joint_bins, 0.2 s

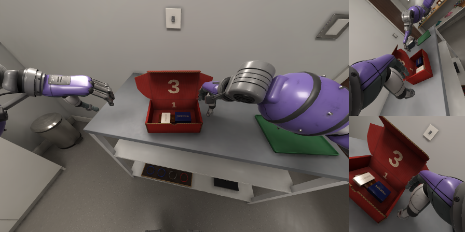R joints 92 50 -62 127 41 -81 57, 520 -122 126, 14 1 -99, 97 20 14, 65, tips 15 7 124, 21 88 126, 4 87 126, -12 87 122. L joints 49 57 4 115 99 -77 -47, 467 240 176, 30 -22 -93, -27 92 -30, 40, tips 15 -19 125, 21 -75 125, 4 -74 125, -12 -75 121. Torso joints 384. Base. Head 0 48. Camera 180 0 441, 67 0 -74, 0 -100 0

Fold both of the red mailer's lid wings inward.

123 149 133 128 138 162 96 121 128 132 128 128 123 128 128 123 128 128 123 128 138 123 121 117 131 124 107 108 128 128 128 128 128 128 128 128 128 128 128 128 128 128 128 128 128 128
